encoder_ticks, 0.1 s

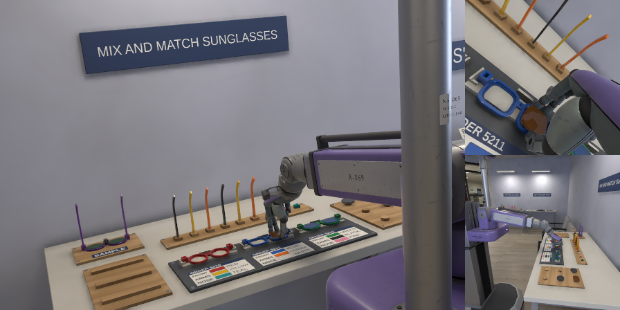R joints 0 80 23 -1 -42 -1, 661 13 27, 2 -2 -100, 100 1 2, 34, tips 15 21 122, 24 69 124, 6 70 123, -7 29 65, -17 31 57. Torso joints 699. Base. Camera -443 560 534, 91 -36 -22, -39 -92 -10
2047,2961,23,2036,1567,2042,34,15,21,122,24,69,124,6,70,123,-7,29,65,-17,31,57,699,0,0,2048

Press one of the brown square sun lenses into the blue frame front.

2047,2961,23,2036,1567,2042,43,16,16,122,23,74,123,6,74,123,-8,29,64,-16,31,57,699,0,0,2048
